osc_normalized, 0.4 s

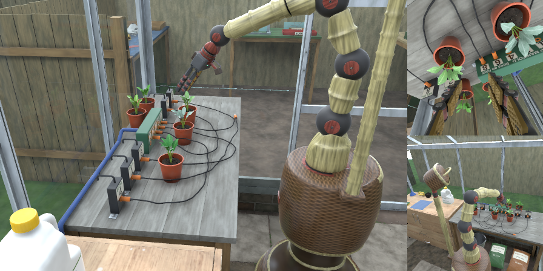R 633 -147 206, 54 -12 -83, 36 93 10, 52. Base. Camera 343 1242 691, 13 -88 -45, -99 -15 0

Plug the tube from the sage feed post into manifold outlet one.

[-0.458, -0.338, 0.009, 0.143, -0.038, -0.406, 0.21, 0.000, 0.000, 0.000]
